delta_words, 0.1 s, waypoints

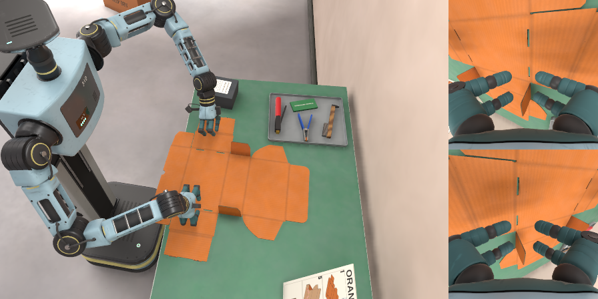R -109 1138 548, 24 88 41, 8 -44 89, 30, tips 19 -23 109, 19 23 109, -19 23 109, -19 -23 109. L -58 1139 855, 8 88 -47, 23 44 87, 30, tips 18 23 109, 19 -23 109, -19 -23 109, -19 23 109. Base. Camera 1220, 0 82 57, 100 0 0

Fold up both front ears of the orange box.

R left 84 down 40 near 27 tipnear 6 cw 1 tipleft 1 open 1t500500500i500499499m500499499r500501499 L left 69 down 40 away 49 tipaway 6 ccw 1 tipright 1 close 1t500500500i500500500m500500500r500500500 B500500500
